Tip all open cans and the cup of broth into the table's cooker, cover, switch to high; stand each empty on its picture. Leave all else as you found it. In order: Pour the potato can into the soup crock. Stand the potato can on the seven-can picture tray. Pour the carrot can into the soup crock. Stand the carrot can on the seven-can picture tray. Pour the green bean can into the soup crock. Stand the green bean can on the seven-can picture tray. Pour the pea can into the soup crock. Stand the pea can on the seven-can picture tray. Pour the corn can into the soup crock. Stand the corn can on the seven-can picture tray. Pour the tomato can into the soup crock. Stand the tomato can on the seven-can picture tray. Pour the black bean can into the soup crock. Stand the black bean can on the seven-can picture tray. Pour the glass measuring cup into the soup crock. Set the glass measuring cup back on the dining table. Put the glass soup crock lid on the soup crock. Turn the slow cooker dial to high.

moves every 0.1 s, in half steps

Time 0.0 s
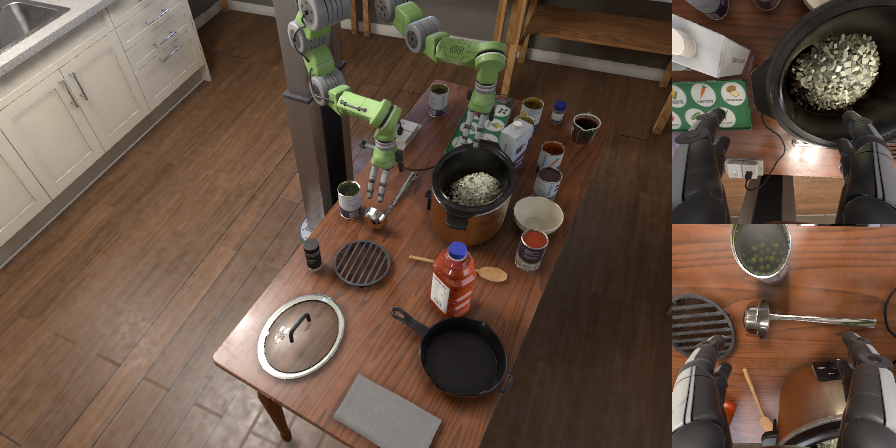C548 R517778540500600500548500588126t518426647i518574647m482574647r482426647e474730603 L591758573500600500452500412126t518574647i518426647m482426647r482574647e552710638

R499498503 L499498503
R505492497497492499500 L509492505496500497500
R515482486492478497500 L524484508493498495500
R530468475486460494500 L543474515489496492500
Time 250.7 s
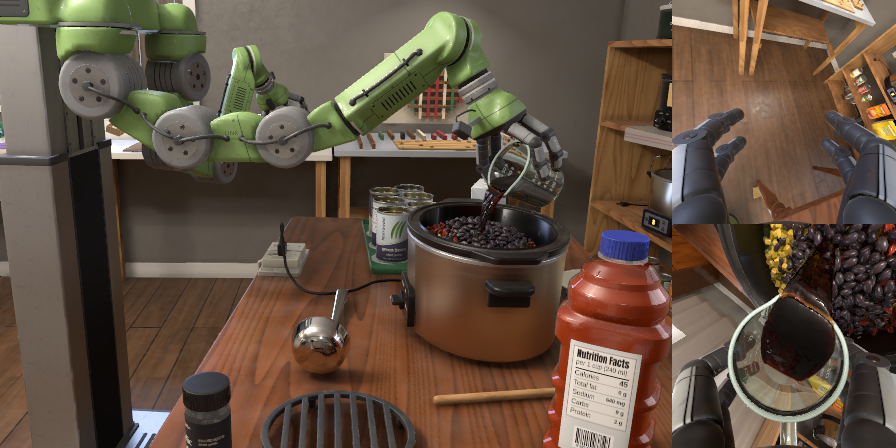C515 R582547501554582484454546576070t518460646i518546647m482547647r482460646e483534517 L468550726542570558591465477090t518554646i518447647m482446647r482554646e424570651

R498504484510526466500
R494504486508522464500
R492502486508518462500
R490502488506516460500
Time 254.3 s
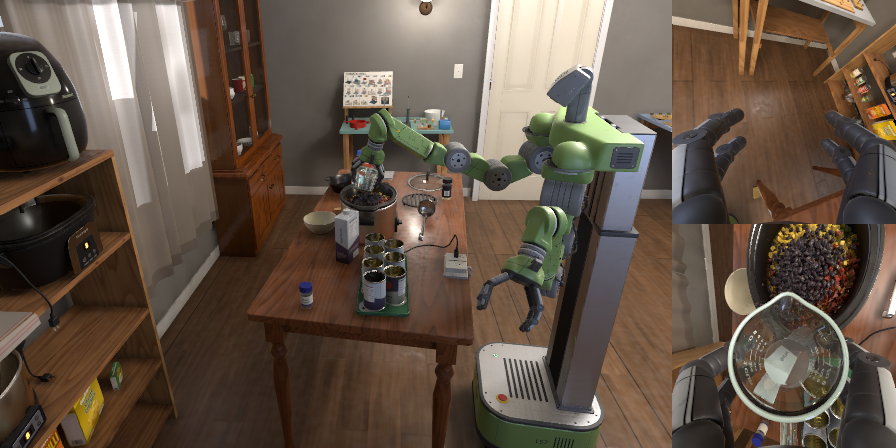C525 R522649675476594525597525497070t518460646i518546647m482546647r482460647e606624663 L593663473451570448413465535090t518554646i518447647m482446647r482554646e647682542

R516500403531452486500i501474496m501474497r501524496
R515502404531452488500i501474497m501474497r501524496
R513506404531452492500i501474497m501474497r501524496e514520434 Le498500502
R511514404530452494500i501474497m501474497r501524496
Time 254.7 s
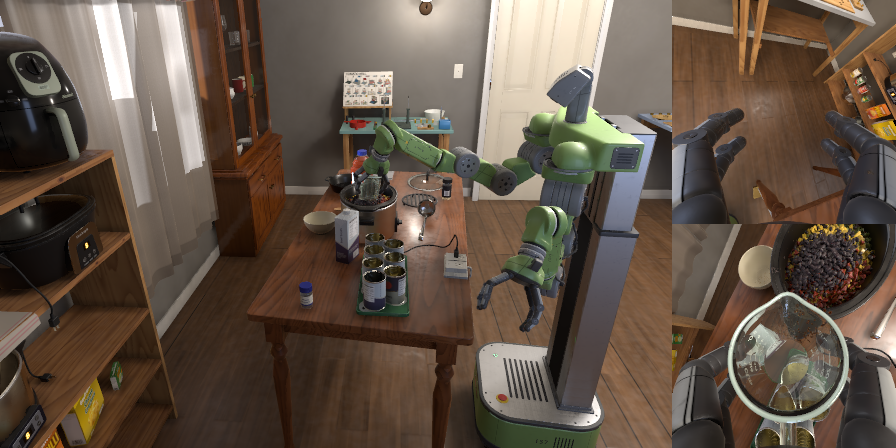C525 R523650655473589537593514535070t518460646i518545647m482546647r482460647e609625649 L593663473451570448413465535090t518554646i518447647m482446647r482554646e647682542

R509520404530452498500i501474497m501474497r501524496
R507524405530452500500i501474497m501474497r501524496
R505534405527452503500i501475497m501474497r501524496
R499544407523454505500i501475497m501474497r501524496
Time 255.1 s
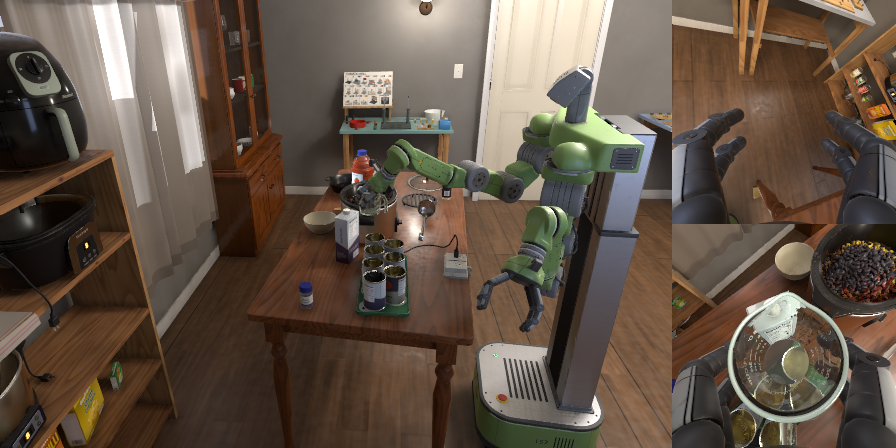C525 R523657635459580543575504566070t518460646i518545647m482546647r482460647e614634637 L593663473451570448413465535090t518554646i518447647m482446647r482554646e647682542

R492560416517456506500i501474497m501474497r501524496
R487572429511460505500i501474497m501474497r501524496
R485570456504470502500i501475497m501474497r501524496
R485558480500480500500i501475497m501474497r501524496
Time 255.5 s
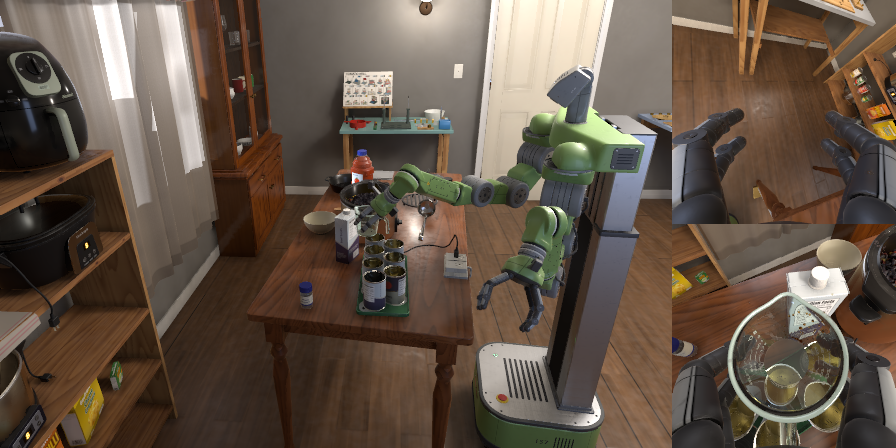C525 R520669622448577538558499581070t518460646i518545647m482546647r482460647e618646632 L593663473451570448413465535090t518554646i518447647m482446647r482554646e647682542

R491532495i501475497m501474497r501524496
R500512502i501475497m501474497r501524496
R502496502498500502500i501475497m502474497r501524496
Ri502475497m502474497r501524496
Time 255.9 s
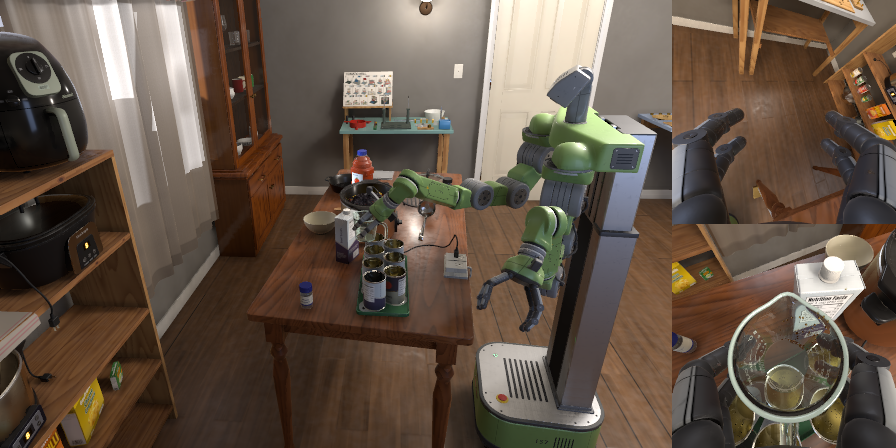C525 R518674621446577535555500584070t518460646i518545647m482546647r482460647e618649632 L593663473451570448413465535090t518554646i518447647m482446646r482554646e647682542

Ri502475497m502474497r502524496
Ri502475497m502474497r502524496
Ri502475497m502474497r502524496
R504496503i502475497m502474497r502524496
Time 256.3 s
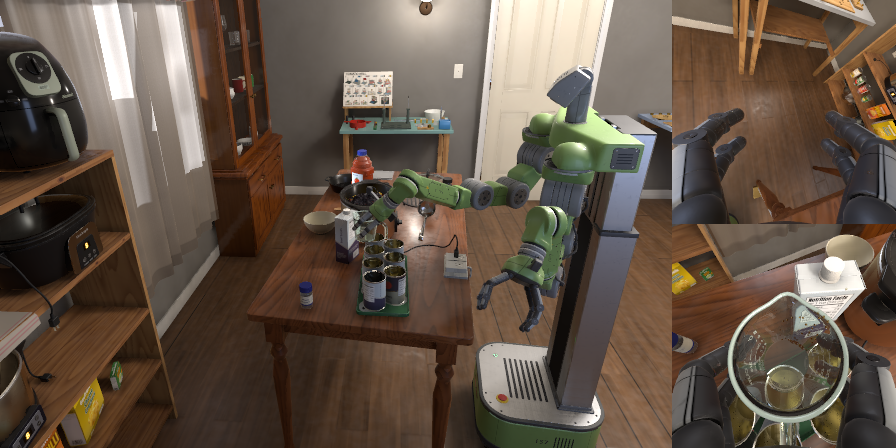C525 R518674621446576535555500584070t518460646i518545647m482546647r482460647e618649632 L593663473451570448413465535090t518554646i518447647m482446647r482554646e647682542

R504494503i502475497m502474497r502524496
R502496504i502475497m502474497r502524496
Ri502475497m502474497r502524496
Ri502475497m502474497r502524496
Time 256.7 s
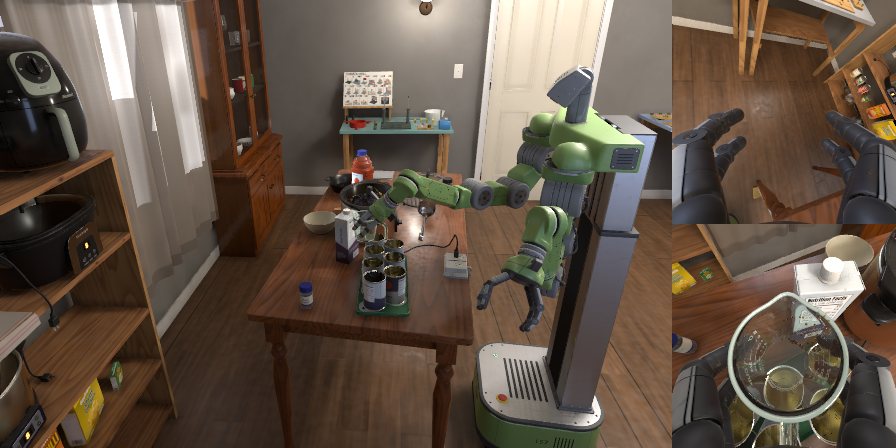C525 R518674622446576535555500584070t518460646i518545647m482546647r482460647e618649633 L593663473451570448413465535090t518554646i518447647m482446647r482554646e647682542

Ri502475497m502474497r502524496
Ri502475497m502474497r502524496
Ri502475497m502474497r502524496 B498504498
Ri502475497m502474497r502524496 B495510493
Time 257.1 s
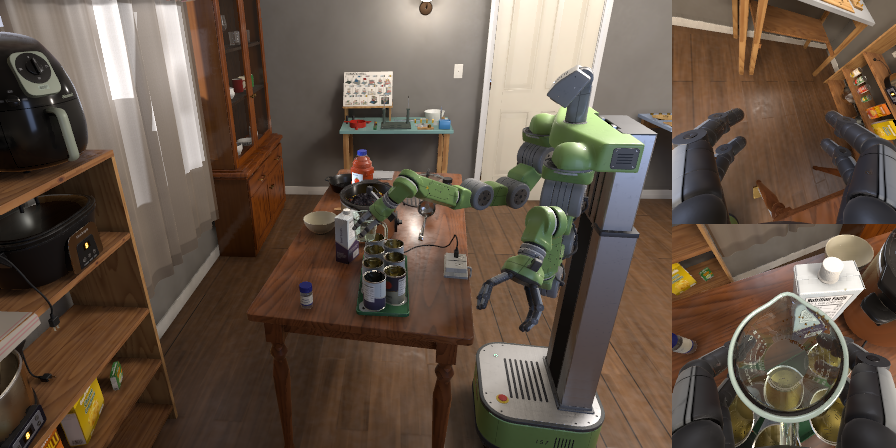C525 R518674622446577535555500584070t518460646i518545647m482546647r482460647e618649632 L593663473451570448413465535090t518554646i518447647m482446647r482554646e647682542

Ri502475497m502474497r502524496 B491518488
R505494495i502475497m502474497r502524496 B488526483
Ri502475497m502474497r502524496 B484533479
Ri502475497m502474497r502524496 B481540474
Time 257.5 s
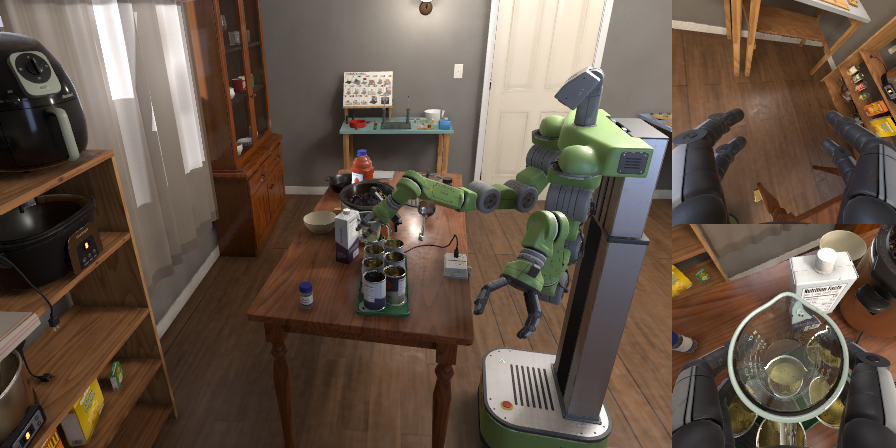C525 R522674618448577538559500581070t518460646i518545647m482546647r482460647e622649625 L589663466449570451415465539090t518554646i518447647m482446647r482554646e647682533

Ri502475497m502474497r502524496 B479546470
Ri502475497m502474497r502524496 B477551466
Ri502475497m502474497r502524496 B475555464
Ri502475497m502474497r502524496 B473559461
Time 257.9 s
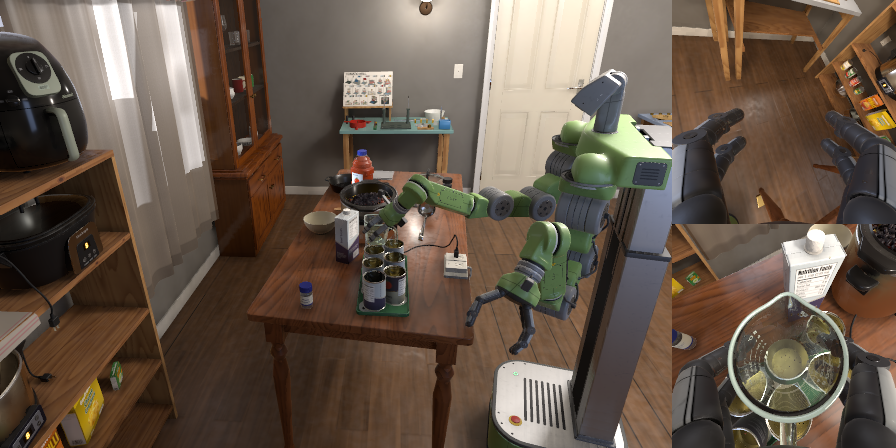C525 R529674612452577543567500574070t518460646i518545647m482546647r482460647e628649610 L580663453444570456419465548090t518554646i518447647m482446647r482554646e644682516

Ri502475497m502474497r502524496 B472562459
Ri502475497m502474497r502524496 B471564458
Ri502475497m502474497r502524496 B470565458
Ri502475497m502474497r502524496 B471565458
